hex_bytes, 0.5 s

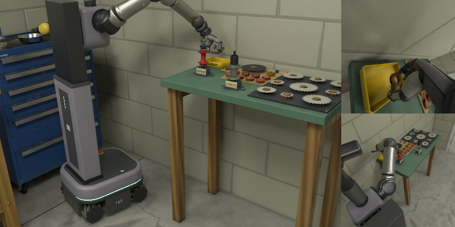R 229 467 1963, 0 100 0, 99 0 -14, 16, tips 13 18 92, 14 56 93, 5 38 53, -9 36 47. Base. Camera 1390, -1 38 92, 100 3 0

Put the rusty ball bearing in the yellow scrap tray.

80680380C800800800FC6800800800800800800800800800800800800800800800
